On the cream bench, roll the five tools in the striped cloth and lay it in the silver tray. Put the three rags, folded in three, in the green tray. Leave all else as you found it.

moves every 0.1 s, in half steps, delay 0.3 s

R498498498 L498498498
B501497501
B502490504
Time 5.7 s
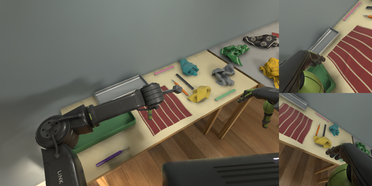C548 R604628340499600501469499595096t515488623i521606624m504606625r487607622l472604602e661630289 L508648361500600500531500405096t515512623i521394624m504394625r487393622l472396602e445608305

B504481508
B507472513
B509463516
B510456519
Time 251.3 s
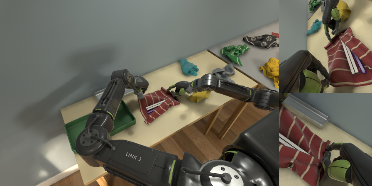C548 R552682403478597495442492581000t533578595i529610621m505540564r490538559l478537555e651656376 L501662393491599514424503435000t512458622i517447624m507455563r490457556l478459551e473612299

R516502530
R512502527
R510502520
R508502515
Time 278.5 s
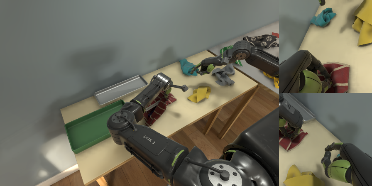C548 R585655417490599490428500570000t533578595i529610621m505540564r490538559l478537555e677631384 L538678406500600500467500406000t515461622i517448623m507456564r490459557l479459552e489621319

hold
Lt503477489
Lt505479491i503518491
hold
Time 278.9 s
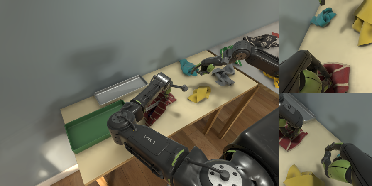C548 R585655417490599490428500570000t533578595i529610621m505540564r490538559l478537555e677631384 L538678406500600500467500406000t515461623i517448623m507455563r490458556l478458551e489621319

Lt507480491
Lt508479491i503519490
L501494496t508479490
L502488494
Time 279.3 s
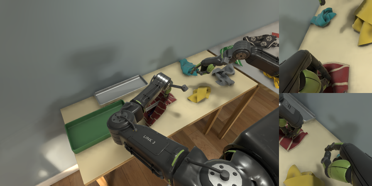C548 R585655417490599490428500570000t533578595i529610621m505540564r490538559l478537555e677631384 L538678406500600500467500406000t510456622i518452623m507455563r490457556l478458551e489621319

L504482495500498500500t508478490i503519489
L504480493e496482505
L509476492e496482505
L506482494t509486493i502511494
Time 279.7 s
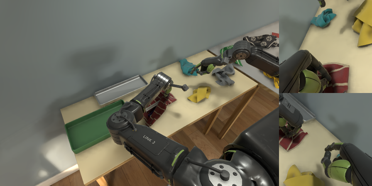C548 R585655417490599490428500570000t533578595i529610621m505540564r490538559l478537555e677631384 L539677406500600500467500406000t509456622i518453623m507455563r490457556l478458551e489621319

L504490495
Li502510494
L499498497
L499498497t507490495i502508496m500499499r500499499l500500499
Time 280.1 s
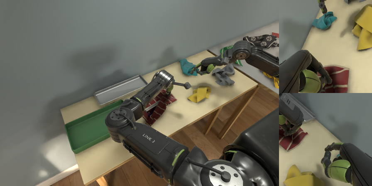C548 R585655417490599490428500570000t533578595i529610621m505540564r490538559l478537555e677632384 L540673405500600500468500405000t509448619i519461619m507455563r490457556l478458551e488618320

L501496498t506497498i501500500m500500501r500500501l500500501
L501494498t505512503i500484505m500500504r500501504l501503503
L501492498t502524504i499476506m500500508r500503509l501502507
L499492496t501525504i499475506m500501510r500502505l501502507
L499494496t503520504i500478505
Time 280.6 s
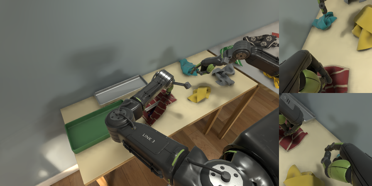C548 R585655417490599490428500570000t533578595i529610621m505540564r490538559l478537555e677632384 L540673405500600500468500405000t509450619i520460620m507455563r490457556l478458551e488618320

L499494497t502508501i498491501r500500502
Lt502503501l500500501
Lt502501500l500500501
Li499500499r500500502
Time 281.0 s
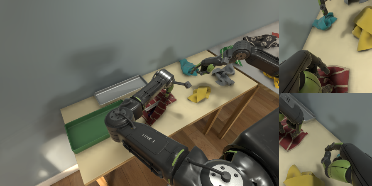C548 R585655417490599490428500570000t533578595i529610621m505540564r490538559l478537555e677632384 L540672405500600500468500405015t511474623i519433627m507456573r490459562l479461558e488618319

Lt501500500
Lt501500501i499500500
hold
Lt501500501i499500500
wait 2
L498500506500498500500
L494504513500496500500
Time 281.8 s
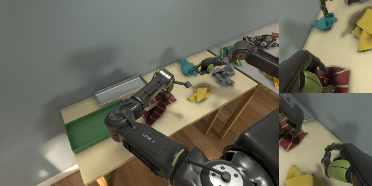C548 R585655417490599490428500570000t533578595i529610621m505540564r490538559l478537555e677632384 L540672405500600500468500405017t514476624i516431626m507456574r490459566l478461560e488617320

L493514515500496500500
L494522511
L497524503502498501500
L498520499
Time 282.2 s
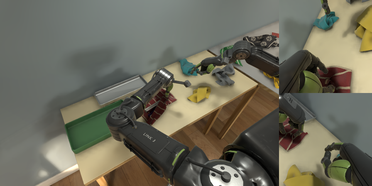C548 R585655417490599490428500570000t533578595i529610621m505540564r490538559l478537555e677632384 L540672406500600500469500405017t515476625i515431626m507456574r490459566l478461560e489618320

L499510497
hold
hold
Lt501497500i500503500
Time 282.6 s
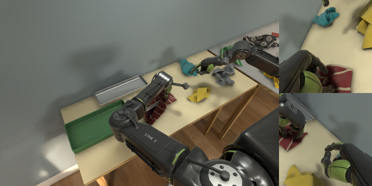C548 R585655417490599490428500570000t533578595i529610621m505540564r490538559l478537555e677632384 L539678408500600500471500404017t515476625i515431626m507456574r490459566l478461560e490620321

L499498496t501495499i500505499
Lt500497500i499503500
L499498496t500497499i500503499
L499498496t500499500i500501500
L499498496t500496500i501505500
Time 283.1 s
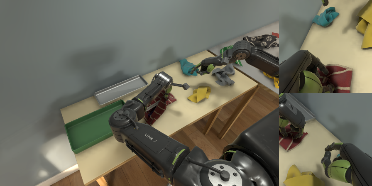C548 R585655417490599490428500570000t533578595i529610621m505540564r490538559l478537555e677632384 L539678408500600500471500404012t515473624i515434625m507456574r490459566l478461560e490621321

L499498496i500503500
L499498496t500496500i500503500
Li500503499
Lt500494498i501507498m500500498r500500498l501500498
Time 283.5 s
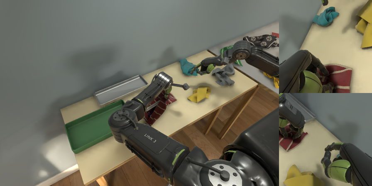C548 R585655417490599490428500570000t533578595i529610621m505540564r490538559l478537555e677632384 L539678408500600500471500404008t515470624i516437625m507456574r490459566l478461560e490621321

Lt501490497i502511497m500500497r500500497
Lm500500497l501500497
L499498496m500500497r500500497
Lt500495499i500504499m500500497r500500497l501500497
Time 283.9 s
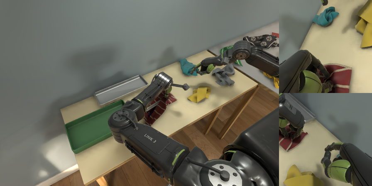C548 R585655417490599490428500570000t533578595i529610621m505540564r490538559l478537555e677632384 L539678407500600500471500404000t515465623i516443624m507456573r490459565l479461559e490621320

L497498495m500500497
Lt500494498i500505498m500500497r500500497l500500498
Lt500493498i501506498m500500497l500500498
Lm500500497r500499497l500500498
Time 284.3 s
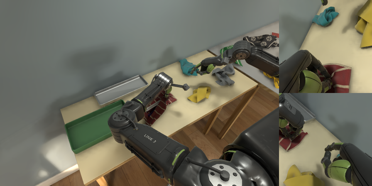C548 R585655417490599490428500570000t533578595i529610621m505540564r490538559l478537555e677632384 L539678407500600500471500404000t516461623i517447624m507456569r490460561l479461555e490621320

Lm500500497l500499498
hold
Lm500499498r500499499l500499499
Li501507498l500499499
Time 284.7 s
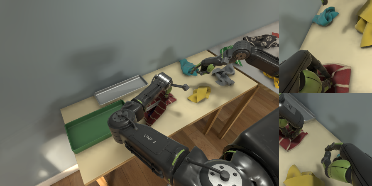C548 R585655417490599490428500570000t533578595i529610621m505540564r490538559l478537555e677632384 L539678407500600500471500404000t516461623i517447624m507456566r490460558l479461553e490621320

Lr499499499
Lr499499499l500499499
Lt501492498
L501494496
L502490494i501507497
L502486494t501491497
L504484493
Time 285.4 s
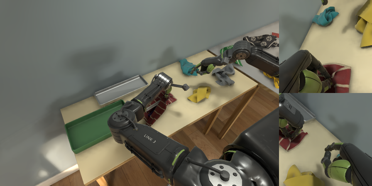C548 R585655417490599490428500570000t533578595i529610621m505540564r490538559l478537555e677632384 L539678407500600500471500404000t515461623i517447624m507455563r490457556l478458551e490621320

L505480491
L505480491498500499500i501508497
L504482493
L504486493
